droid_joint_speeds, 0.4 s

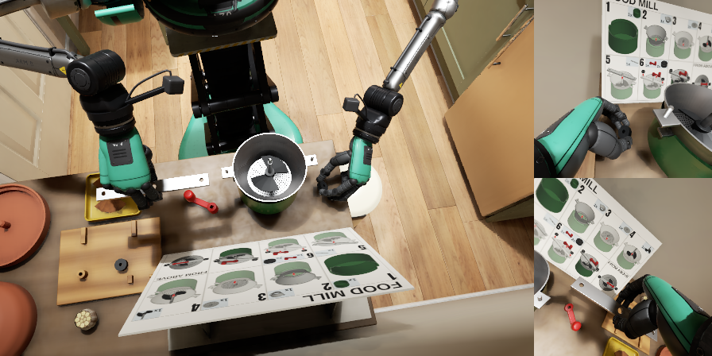R joints 125 67 -101 129 71 -78 68, 475 -201 186, 2 0 -100, 100 -8 2, 19, tips 15 29 124, 24 63 126, 6 63 125, -10 42 56, -22 42 51. L joints 104 73 -119 120 51 -15 90, 497 142 31, 3 -70 -72, -100 -4 -1, 17, tips 15 -32 124, 23 -63 125, 5 -64 124, -10 -43 56, -22 -42 51. Torso joints 217. Base. Camera 736 -51 800, -35 9 -93, 24 97 0

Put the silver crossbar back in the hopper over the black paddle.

[-0.07, -0.93, 0.09, -0.15, -0.03, -0.22, 0.75, 0.96, 0.000, 0.000, 0.000, 0.000, 0.000, 0.000, 0.000, 0.000, 0.000, 0.000, 0.000, 0.000, 0.000, 0.000, 0.000, -0.03, -0.01, 0.01, -0.02, -0.03, 0.01, 0.02, 0.98, 0.000, 0.000, 0.000, 0.000, 0.000, 0.000, 0.000, 0.000, 0.000, 0.000, 0.000, 0.000, 0.000, 0.000, 0.000, 0.006, 0.000, 0.000, 0.000]
